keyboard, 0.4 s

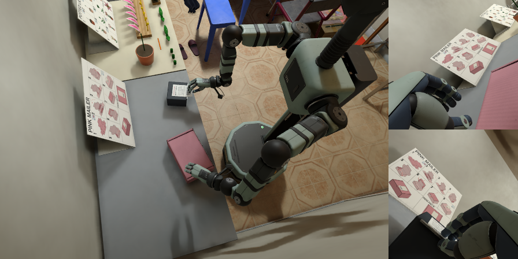R 26 1077 719, -71 69 -18, -70 -71 3, 4, tips 13 30 104, 18 44 105, 3 48 106, -11 47 102. L 34 1013 262, -38 86 33, 81 48 -32, 24, tips 12 -21 104, 18 -58 105, 4 -57 105, -11 -58 102. Base. Camera 1161, 4 91 41, 100 -4 0

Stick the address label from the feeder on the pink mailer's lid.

R> a6 r25 x4 thumb 0 -2 1 index -1 -1 0 middle 0 -1 0
